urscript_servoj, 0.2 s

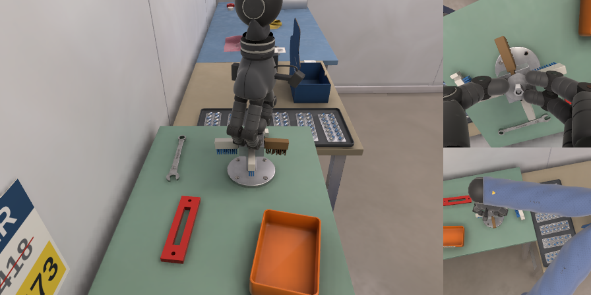R joints -19 125 24 128 -69 26 101, 557 -441 978, 0 1 -100, 71 71 1, 20, tips 0 -22 159, 15 20 160, -15 21 160. Torso joints 540. Base. Camera 767 70 1360, -20 -78 -59, -96 29 -5
servoj([-0.3379, 2.1816, 0.4204, 2.2270, -1.2044, 0.4479, 1.7570])
rq_move(221)
set_thumb([0.000, -0.022, 0.159])
set_index([0.015, 0.020, 0.160])
set_middle([-0.015, 0.021, 0.160])
set_torso([0.540])
set_base([0.000, 0.000, 0.0000])

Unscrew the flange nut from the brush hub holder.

servoj([-0.3531, 2.1798, 0.4400, 2.2251, -1.2108, 0.4447, 2.1809])
rq_move(220)
set_thumb([0.000, -0.023, 0.159])
set_base([0.000, 0.000, -0.0001])
